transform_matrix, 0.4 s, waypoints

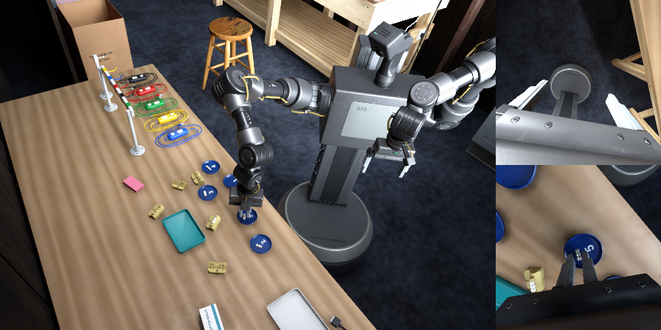R 492 -437 29, 0 0 -100, -8 100 0, 14. L 387 -5 228, 0 0 -100, 0 -100 0, 110. Camera 1206 -396 1046, -68 -4 -73, -13 99 6
right matrix: -0.997 -0.076 -0.001 0.492 -0.076 0.997 -0.001 -0.437 0.001 -0.001 -1.000 0.029; gripper: 0.014
left matrix: 1.000 0.001 -0.001 0.387 0.001 -1.000 0.001 -0.005 -0.001 -0.001 -1.000 0.228; gripper: 0.110

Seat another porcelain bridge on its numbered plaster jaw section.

right matrix: -0.997 -0.077 0.000 0.492 -0.077 0.997 -0.001 -0.436 0.000 -0.001 -1.000 0.017
left matrix: 1.000 0.001 -0.001 0.387 0.001 -1.000 0.000 -0.005 -0.001 0.000 -1.000 0.228
